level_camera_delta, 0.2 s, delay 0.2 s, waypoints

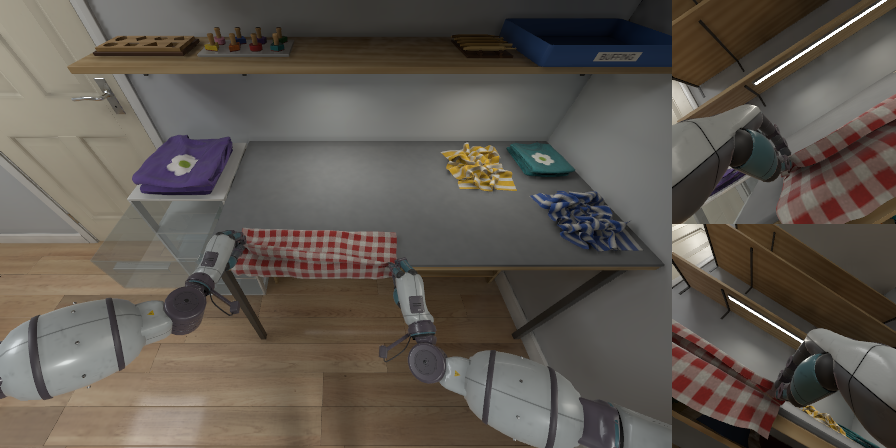R 172 660 408, -7 45 89, -3 -89 45, 0, tips 21 49 154, 30 60 154, 11 62 155. L -293 650 476, 7 73 68, -6 69 -73, 0, tips 25 -57 151, 30 -75 153, 6 -64 154. Base. Head 0 49. Camera 1494, 0 75 66, 100 0 0

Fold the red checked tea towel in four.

R500504498518500502500t506541480i498477488m496486493 L500498496528501497500t502470484i499518493m500511494 B500500500 E499500
